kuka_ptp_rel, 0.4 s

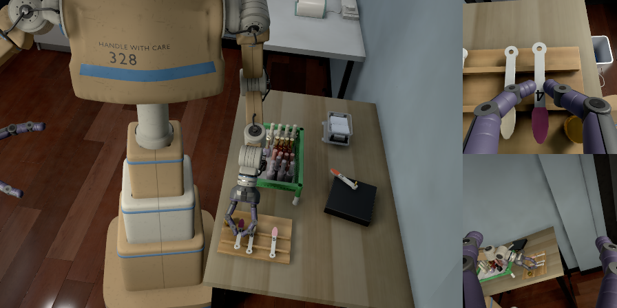R joints 34 49 -3 87 -78 38 154, 427 -248 478, 23 97 -7, 87 -24 -43, 126, tips 0 -74 146, 0 74 147. L joints -22 10 -5 97 -13 -33 96, 328 246 33, 61 -18 -77, -28 -96 0, 6, tips 0 12 145, 0 -11 146. Torso joints 633. Base. Camera 1113 33 1123, -71 15 -69, 14 99 7

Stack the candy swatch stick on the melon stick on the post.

R: PTP_REL {A1 0.04, A2 -0.04, A3 -0.07, A4 -0.04, A5 0.02, A6 -0.05, A7 -0.02}
L: PTP_REL {A1 -2.03, A2 2.92, A3 7.93, A4 7.01, A5 -3.78, A6 -4.56, A7 9.35}
L: GRIP(0.0)
L: SET_thumb({thumb_x 0.0, thumb_y 5.6, thumb_z 2.9})
L: SET_index({index_x 0.0, index_y -6.4, index_z 4.0})
